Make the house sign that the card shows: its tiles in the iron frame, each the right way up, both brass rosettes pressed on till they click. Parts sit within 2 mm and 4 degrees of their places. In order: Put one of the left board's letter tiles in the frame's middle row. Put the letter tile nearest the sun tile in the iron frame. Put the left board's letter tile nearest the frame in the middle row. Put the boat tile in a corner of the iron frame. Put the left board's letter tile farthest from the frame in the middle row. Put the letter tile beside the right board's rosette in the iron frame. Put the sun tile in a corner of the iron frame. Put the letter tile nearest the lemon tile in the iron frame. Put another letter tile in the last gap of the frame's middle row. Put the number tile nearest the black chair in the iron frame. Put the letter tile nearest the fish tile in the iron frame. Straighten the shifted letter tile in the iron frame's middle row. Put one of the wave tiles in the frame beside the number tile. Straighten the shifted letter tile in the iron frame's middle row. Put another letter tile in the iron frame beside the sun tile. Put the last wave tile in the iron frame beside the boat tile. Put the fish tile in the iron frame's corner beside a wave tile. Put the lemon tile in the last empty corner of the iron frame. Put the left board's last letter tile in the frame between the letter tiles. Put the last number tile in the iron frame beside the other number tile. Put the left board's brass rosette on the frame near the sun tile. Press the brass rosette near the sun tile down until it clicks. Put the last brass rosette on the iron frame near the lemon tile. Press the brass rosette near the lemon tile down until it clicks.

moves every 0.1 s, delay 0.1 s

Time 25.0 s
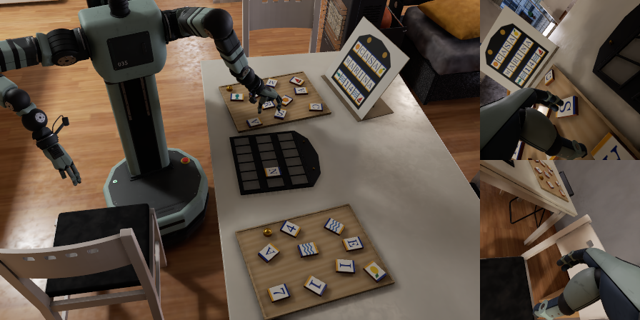C547 R369757483500600500568500426066t513500605i520579605m505579605r492534556e295686532 L533778588500600500405500470066t513500605i520422606m505421605r491466555e489667558

L499504533500498501500
L499504523
L499503514501499500500
L500502508
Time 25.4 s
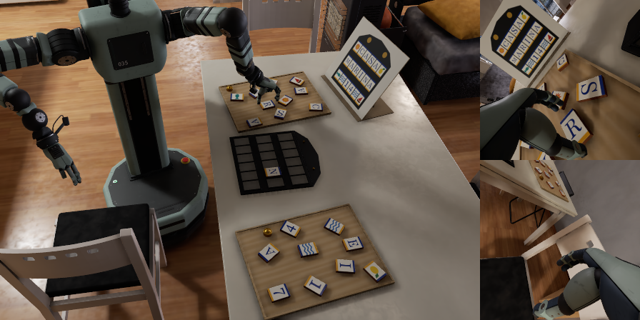C547 R369757483500600500568500426066t513500605i520579605m505579605r492534556e295686532 L533779603500600500406500467066t513500605i520422606m505421605r491466555e499670564

hold
hold
hold
L500504501
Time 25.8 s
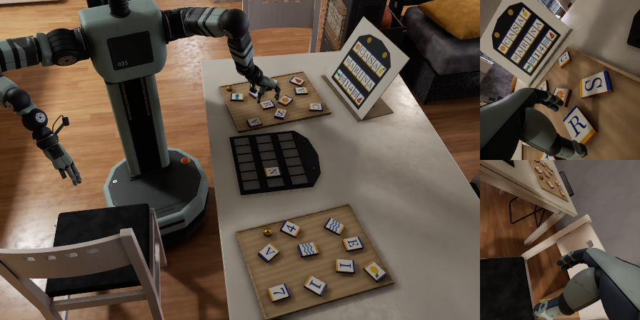C547 R369757483500600500568500426066t513500605i520579605m505579605r492534556e295686532 L533780605500600500406500466066t513500605i520422606m505421605r491466555e500671564

L500509501499499500500
L500512501
L500512501t500499500m500502500
L500508501i500499500m500501500
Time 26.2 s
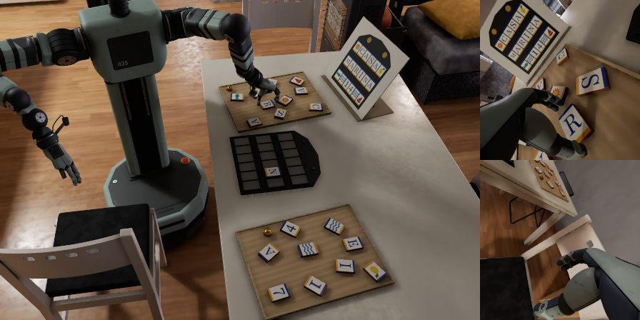C547 R369757483500600500568500426066t513500605i520579605m505579605r492534556e295686532 L533783605500600500406500466066t513500605i520422606m505421605r491466555e501675564

L500505501t500494501i500502500m500503500r500500499
Lt500499500i500502500m500501500r500500501
Lt500497500i500501500m500502500r501500500
Lt500493500i500502500m500504500r500500498
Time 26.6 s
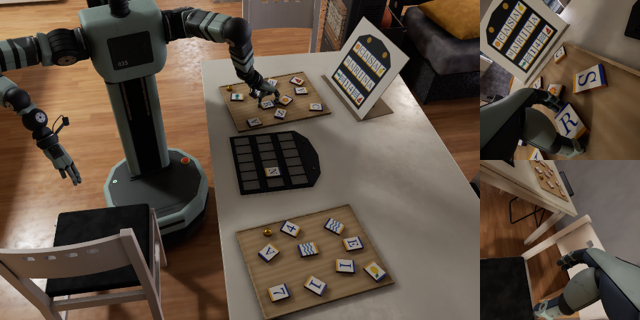C547 R369757483500600500568500426066t513500605i520579605m505579605r492534556e295686532 L533785605500600500406500466061t513497605i520423606m505423605r491466555e502678563

Lt500500499m500503500r500500501
Lt500498500i500505500m500505500r500500501
Lt500498500i500503500m500505500
Lt500496500i500503500m500505500
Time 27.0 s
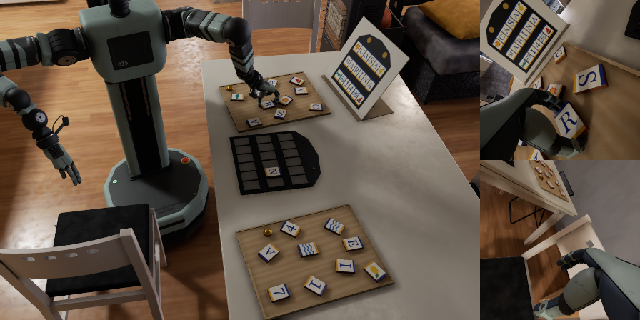C547 R369757483500600500568500426066t513500605i520579605m505579605r492534556e295686532 L533785605500600500406500466055t513495605i520426606m505427605r492466556e502677563

Lt500501500i500503500m500499500
Li500503500m500499500
Li500498500m500501500
Lt500493500i500500499m500504499r500500499
Lt500488500i500504500m500507499r500500497
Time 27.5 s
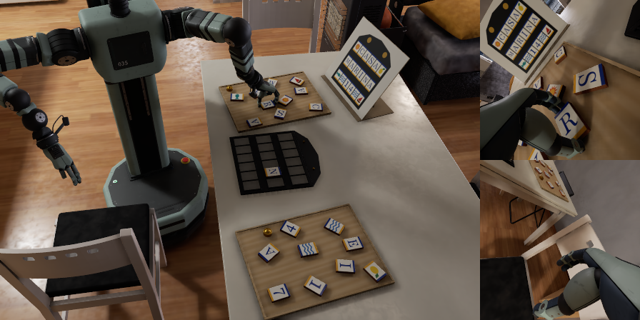C547 R369757483500600500568500426066t513500605i520579605m505579605r492534556e295686532 L533785605500600500406500466055t513496605i520428606m505428606r492466556e502677563

Lt501484499i499506500m500508499
L500497501t500486499m500508499
L500491501t500486499i499506500m500509499r500500498
L499486498i500507500r500500498
